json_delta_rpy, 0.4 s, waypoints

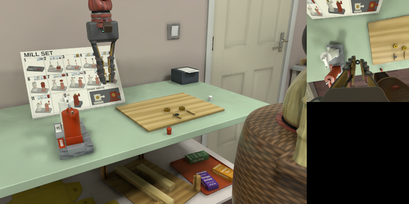R 602 245 1047, -1 -1 -100, -20 -98 1, 15. Camera -176 615 1253, 77 -55 -33, -59 -81 -2

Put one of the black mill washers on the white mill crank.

{"arm": {"position": {"x": 34.4, "y": 107.4, "z": 13.6}, "rotation": {"roll": 0.4, "pitch": -0.1, "yaw": -1.8}, "grip": 0.10}}
